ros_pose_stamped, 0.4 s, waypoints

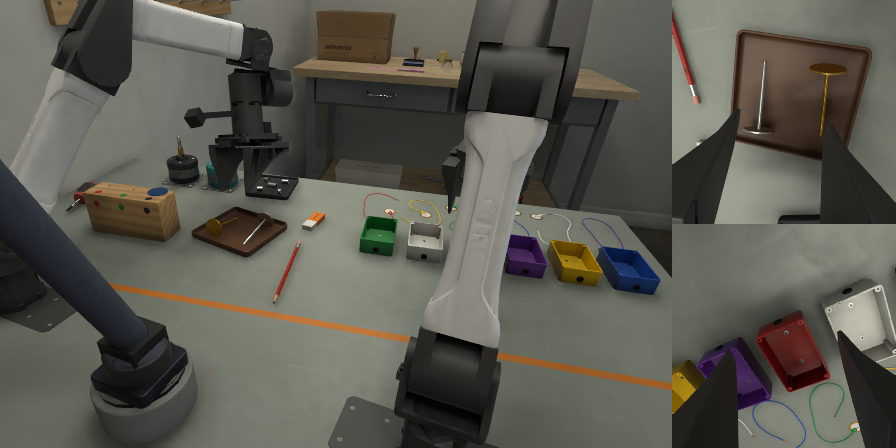R 397 -295 917, -6 -1 -100, 9 100 -1, 75. L 358 120 897, -27 -18 -95, 18 96 -23, 62. Camera -208 -288 1201, 82 30 -49, 37 -93 4
right_pose: {position: {x: 0.3974, y: -0.2948, z: 0.9170}, orientation: {x: -0.046, y: -0.999, z: 0.005, w: 0.028}}
right_gripper: {position: 0.0750}
left_pose: {position: {x: 0.3579, y: 0.1197, z: 0.8971}, orientation: {x: -0.103, y: -0.981, z: 0.107, w: 0.124}}
left_gripper: {position: 0.0620}

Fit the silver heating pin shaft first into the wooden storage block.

left_pose: {position: {x: 0.3529, y: 0.1005, z: 0.8763}, orientation: {x: -0.119, y: -0.974, z: 0.128, w: 0.147}}
